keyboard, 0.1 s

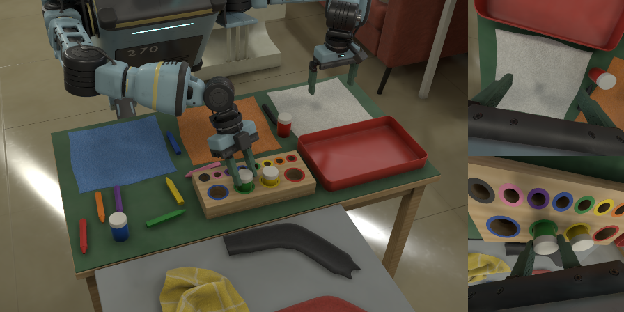R 38 895 934, 30 89 -35, 75 1 66, 38. L 279 847 1248, 0 100 0, -94 0 -35, 110. Base. Camera 1731, 1 67 75, 100 -1 0

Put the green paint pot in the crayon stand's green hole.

R> d1 f2 x4
